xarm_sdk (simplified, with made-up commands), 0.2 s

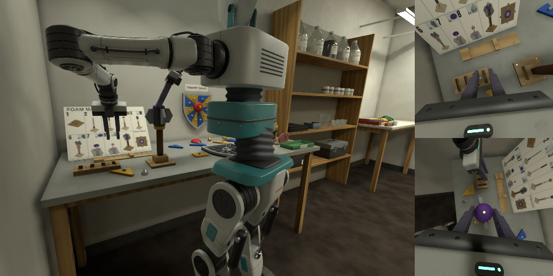R 427 133 1057, 23 37 -90, 86 -51 1, 55. L 527 316 910, 35 -16 -92, -42 -91 0, 29. Base. Camera -383 644 1100, 67 -71 -21, -72 -69 3
right.set_servo_cartesian([427.3, 132.6, 1056.9, 179.5, -26.0, 59.4])
right.set_gripper_position(367)
left.set_servo_cartesian([527.1, 315.8, 910.0, -179.8, -22.9, -25.0])
left.set_gripper_position(194)
base.move(0.0, 0.0, 0.0)

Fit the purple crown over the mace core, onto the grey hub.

right.set_servo_cartesian([427.5, 132.4, 1055.1, 179.5, -26.0, 59.5])
right.set_gripper_position(500)
left.set_servo_cartesian([527.3, 315.8, 910.0, -179.8, -22.8, -25.0])
left.set_gripper_position(334)
